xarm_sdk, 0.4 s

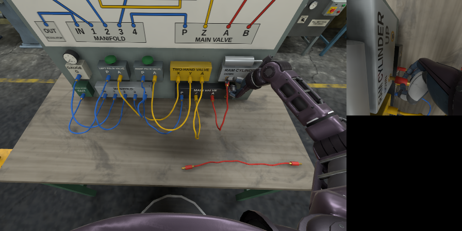R 596 -206 982, 57 75 -33, -15 -30 -94, 4, tips 13 26 91, 16 47 93, 6 38 53, -9 36 47, -18 35 43. Base. Head 2 56. Camera 122 -1 1443, 56 2 -83, 3 -100 0
arm.set_servo_cartesian([596.1, -206.2, 982.3, -109.4, -3.0, -35.8])
arm.set_gripper_position(39)
arm.move_thumb(12.6, 26.1, 91.0)
arm.move_index(15.5, 46.9, 92.8)
arm.move_middle(5.6, 37.8, 53.0)
arm.move_ring(-8.7, 36.0, 47.0)
arm.move_little(-18.4, 34.7, 42.8)
base.move(0.0, 0.0, 0.0)
head.move(1.6, 56.0)

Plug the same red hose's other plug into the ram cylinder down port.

arm.set_servo_cartesian([599.6, -213.0, 984.9, -109.7, -2.6, -36.0])
arm.set_gripper_position(0)
arm.move_thumb(18.0, 50.9, 73.9)
arm.move_index(21.5, 21.5, 71.5)
arm.move_middle(5.6, 37.9, 53.0)
arm.move_ring(-9.0, 35.4, 46.8)
arm.move_little(-18.1, 34.7, 42.7)
base.move(0.1, 0.0, 0.0)
